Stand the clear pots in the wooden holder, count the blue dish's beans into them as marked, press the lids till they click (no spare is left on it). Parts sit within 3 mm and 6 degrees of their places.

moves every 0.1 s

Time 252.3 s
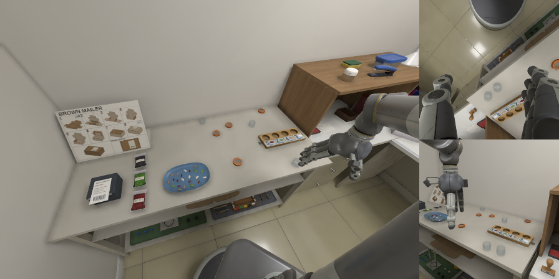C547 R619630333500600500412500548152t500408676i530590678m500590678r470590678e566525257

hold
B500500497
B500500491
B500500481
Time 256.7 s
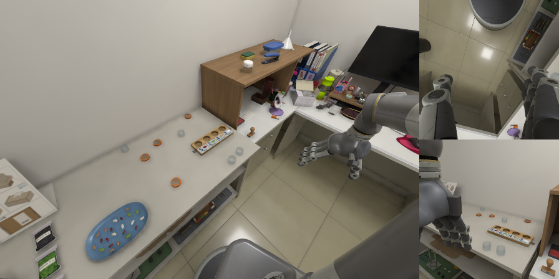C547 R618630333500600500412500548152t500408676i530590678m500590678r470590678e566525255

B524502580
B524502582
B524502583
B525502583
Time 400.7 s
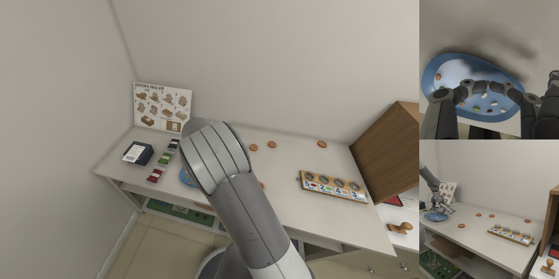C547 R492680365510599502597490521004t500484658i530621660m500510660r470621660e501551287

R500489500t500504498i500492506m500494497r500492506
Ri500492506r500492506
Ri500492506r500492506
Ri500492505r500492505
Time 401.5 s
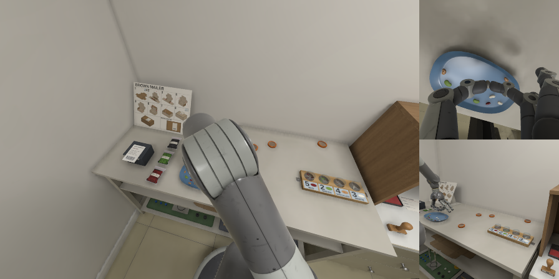C547 R493672365510599503597489522003t500484658i530603673m500510661r470604672e503548285

R524470493499492500500
R538478489498490500500i500498501r500499500
R547488487498488499500
R550496486498488499500r500498501
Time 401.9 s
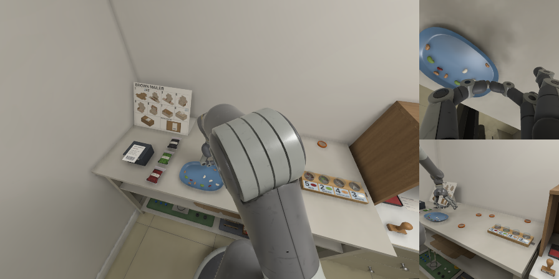C547 R510664360510599503592490538003t500484658i530600674m500510661r470603673e514539279

R551499486499488499500r500497501
R551500486499488499500
R551500486499488499500
R551500486499488499500
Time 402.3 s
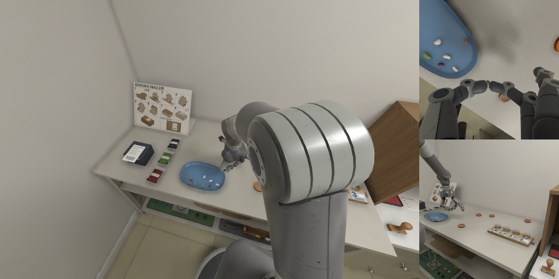C547 R533664354510599503583489555003t500484658i530600674m500510661r470600674e526533276

R551500486498489498500
R551500486498489498500
R551500486499488499500
R551499486499488499500
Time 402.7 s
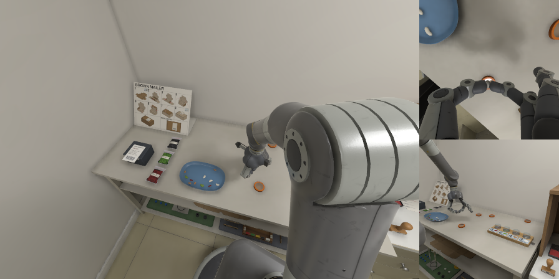C547 R553664349511599503573489567003t500484658i530600674m500510661r470600674e536530273

R551499486499488498500
R551500486499488498500
R551500486499488499500
R551500486499488499500
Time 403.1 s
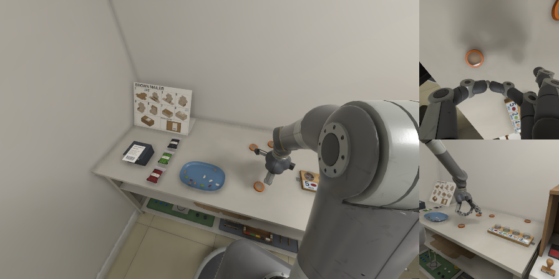C547 R578664342512599505557489581003t500484658i530600674m500510661r470600674e544528271

R551500486500488498500
R550500486500489498500
R550500486499489498500
R551500486499488498500
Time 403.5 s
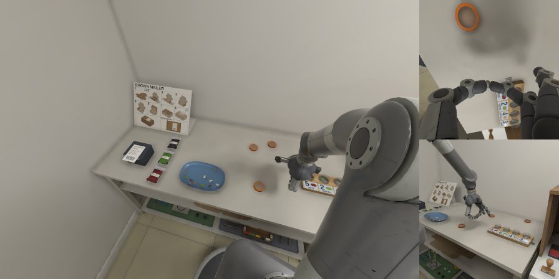C547 R600664336513599506541489590003t500484658i530600674m500510661r470600674e552528270

R551500486500488498500e516502503
R551499486500488498500
R551500486500488498500
R552500487500488498500
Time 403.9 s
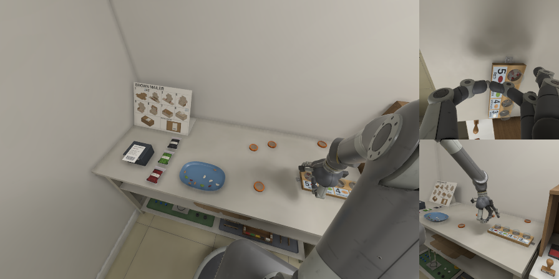C547 R623664329514599509524488596003t500484658i530600674m500510661r470600674e561529271

R551500488500488498500
R552500491500488498500
R553500496500488498500
R552500502500488499500
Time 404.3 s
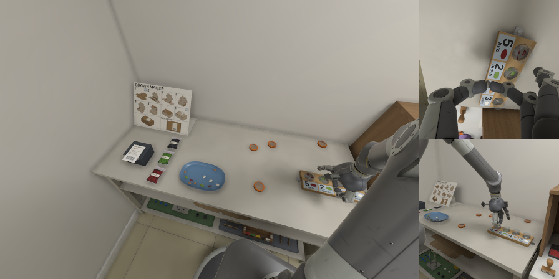C547 R646664327514598511505488599003t500484658i530600674m500510661r470600674e573533273

R551500507500488499500
R551500512500488498500
R550500515501488498500
R550502517501488498500
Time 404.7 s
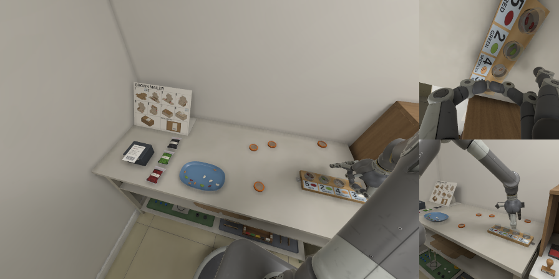C547 R669664332513598513486488598003t500484658i530600674m500510661r470600674e588541278

R549506516501488498500
R541515514501490498500
R531523511501492498500
R516525506
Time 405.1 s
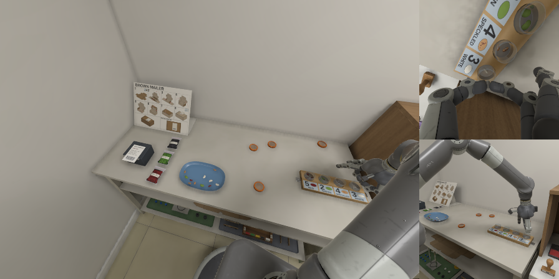C547 R685672338513598515472489595003t500484658i530600674m500510661r470600674e602553282

R505521502501499499500
R499511500
R499504500
hold
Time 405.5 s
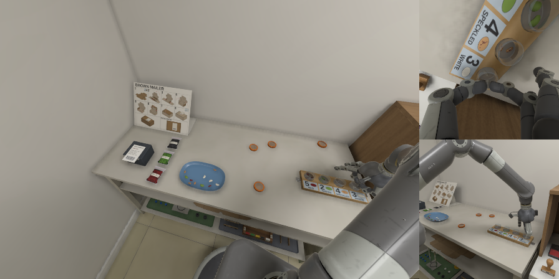C547 R685676338513598516472488595003t500484658i530600674m500510661r470600674e605556283

hold
R499498500t500502499m500495497
Rt500501500m500498499
R500497500t500499500m500501500
R500495500t500498500m500502500
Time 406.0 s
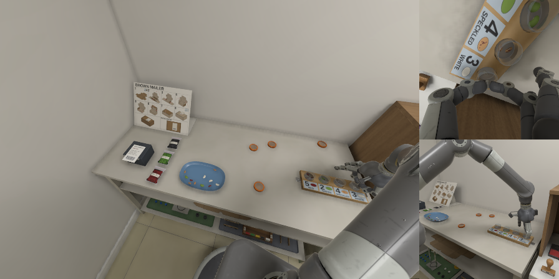C547 R685676338513598516472488595004t500484658i530600674m500511661r470600674e605555282

R499488500t500496500m500504500
R496480500t500492500i500508495m500510500r500508496e490491499
R482477501499499501500t500495500i500516490r500514492
R466479502499499502500i500516490r500516490
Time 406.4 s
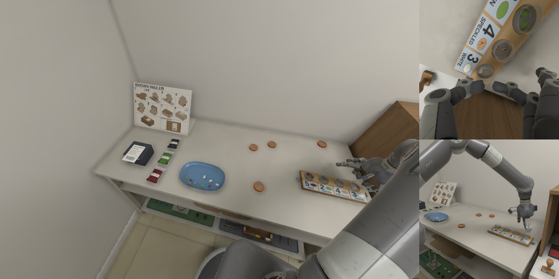C547 R682668338513598516471488595017t500478658i530607670m500518660r470607670e600551281

R455486503499499503500i500513491r500515490
R450494503498498503500i500510492r500512491
R447499503498498503500i500507494
R446500503498499503500i500505496r500504497
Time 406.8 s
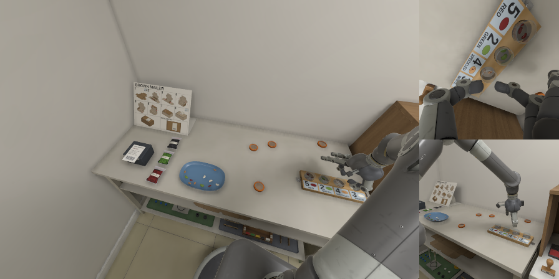C547 R660664339509599515470489595021t500477658i530622659m500521661r470623659e589542279

R447500503498499503500
R447500503498498503500i500501499
R447500503498498503500r500502498
R447500503498498503500
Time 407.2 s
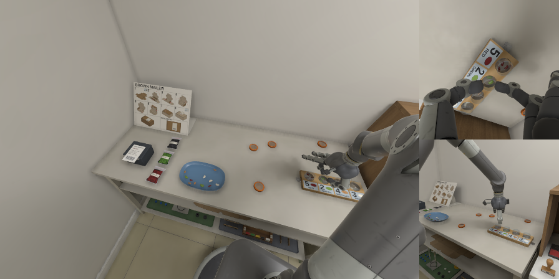C547 R637664340505599512468490594021t500477658i530624657m500521661r470623659e578536276

R448500503498498504500
R448500503
R447500503499498503500
R447500503498498503500
